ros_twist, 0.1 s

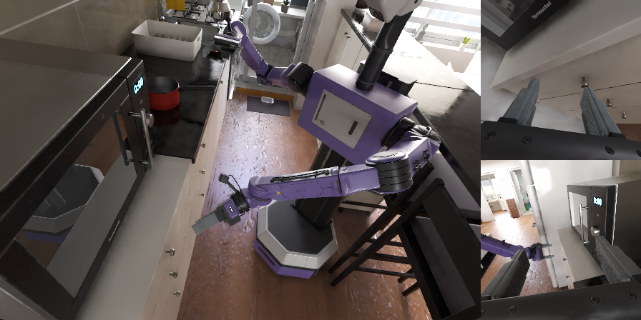R 400 -382 486, 81 59 -7, 59 -81 3, 94. L 726 -11 185, 88 -23 -41, -47 -47 -74, 59. Camera 952 324 856, -52 -50 -69, -76 64 12

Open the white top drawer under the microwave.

right_twist: {linear: {x: 0.001, y: 0.000, z: -0.097}, angular: {x: 0.00, y: 0.00, z: 0.00}}
right_gripper: {position: 0.094}
left_twist: {linear: {x: -0.006, y: 0.006, z: -0.099}, angular: {x: 0.00, y: 0.00, z: 0.00}}
left_gripper: {position: 0.059}
